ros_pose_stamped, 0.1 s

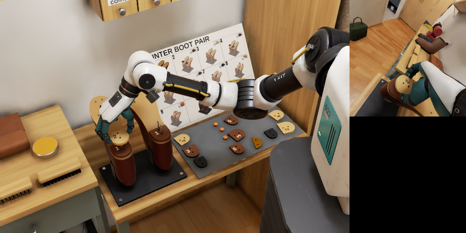R 522 -353 991, -1 0 -100, 91 42 -1, 51, tips 15 14 124, 24 80 125, 6 80 125, -10 42 59, -22 41 54. Base. Camera 368 581 1912, -1 -73 -68, -100 6 -4
pose: {position: {x: 0.5216, y: -0.3534, z: 0.9911}, orientation: {x: -0.539, y: -0.843, z: 0.002, w: 0.002}}
gripper: {position: 0.0512}
thumb: {thumb_x: 0.0148, thumb_y: 0.0138, thumb_z: 0.1245}
index: {index_x: 0.0238, index_y: 0.0798, index_z: 0.1254}
middle: {middle_x: 0.0063, middle_y: 0.0800, middle_z: 0.1250}
ring: {ring_x: -0.0102, ring_y: 0.0417, ring_z: 0.0591}
little: {little_x: -0.0219, little_y: 0.0406, little_z: 0.0536}
base: {forward: 0.0000, left: 0.0000, turn_left: 0.000}

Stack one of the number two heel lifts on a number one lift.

pose: {position: {x: 0.5218, y: -0.3537, z: 0.9873}, orientation: {x: -0.539, y: -0.843, z: 0.001, w: 0.002}}
gripper: {position: 0.0363}
thumb: {thumb_x: 0.0152, thumb_y: 0.0204, thumb_z: 0.1240}
index: {index_x: 0.0239, index_y: 0.0771, index_z: 0.1245}
middle: {middle_x: 0.0063, middle_y: 0.0764, middle_z: 0.1245}
ring: {ring_x: -0.0105, ring_y: 0.0412, ring_z: 0.0591}
little: {little_x: -0.0215, little_y: 0.0406, little_z: 0.0539}
base: {forward: 0.0000, left: 0.0000, turn_left: 0.001}
